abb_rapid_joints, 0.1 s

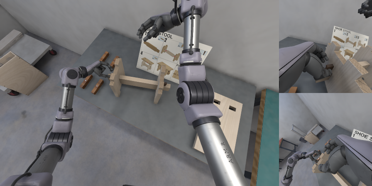R joints 69 -11 50 51 -102 31, 641 39 393, -61 65 -45, 79 48 -39, 46, tips 15 17 125, 23 77 126, 5 78 126, -11 40 66, -27 38 59. L joints 16 24 96 70 -67 14, 567 232 165, -4 -79 -62, -100 9 -5, 31, tips 15 -23 124, 22 -68 125, 5 -69 125, -11 -40 61, -27 -39 55. Torso joints 474. Base. Camera 216 6 781, 36 4 -93, 11 -99 0
T_ROB_R: MoveAbsJ [69.4,-11.0,50.0,50.6,-101.8,31.0], vmax, fine, tool0;
T_ROB_R: g_MoveTo 45.7;
T_ROB_R: Set_thumb [14.9,16.6,124.5];
T_ROB_R: Set_index [23.2,77.0,125.6];
T_ROB_R: Set_middle [5.0,77.6,125.8];
T_ROB_R: Set_ring [-11.3,40.1,66.0];
T_ROB_R: Set_little [-27.1,37.9,59.4];
T_ROB_L: MoveAbsJ [16.1,23.6,95.9,69.6,-67.4,14.4], vmax, fine, tool0;
T_ROB_L: g_MoveTo 30.5;
T_ROB_L: Set_thumb [15.1,-23.1,124.0];
T_ROB_L: Set_index [22.4,-68.2,124.8];
T_ROB_L: Set_middle [5.0,-69.2,125.0];
T_ROB_L: Set_ring [-11.4,-40.3,60.9];
T_ROB_L: Set_little [-27.5,-39.1,54.8];
Set_torso [474.0];
Set_base [0.0,0.0,0.0];

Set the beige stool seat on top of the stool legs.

T_ROB_R: MoveAbsJ [67.6,-10.3,52.8,51.0,-102.3,33.8], vmax, fine, tool0;
T_ROB_R: g_MoveTo 45.8;
T_ROB_R: Set_thumb [15.0,16.3,124.5];
T_ROB_R: Set_index [22.7,77.1,125.6];
T_ROB_R: Set_ring [-11.4,40.0,65.8];
T_ROB_R: Set_little [-27.3,37.7,58.9];
T_ROB_L: MoveAbsJ [17.2,26.7,97.4,71.7,-68.6,17.3], vmax, fine, tool0;
T_ROB_L: g_MoveTo 40.1;
T_ROB_L: Set_thumb [15.1,-18.4,124.0];
T_ROB_L: Set_index [23.1,-73.8,125.1];
T_ROB_L: Set_middle [5.0,-74.2,125.4];
T_ROB_L: Set_ring [-11.4,-40.3,65.9];
T_ROB_L: Set_little [-27.5,-38.2,58.8];
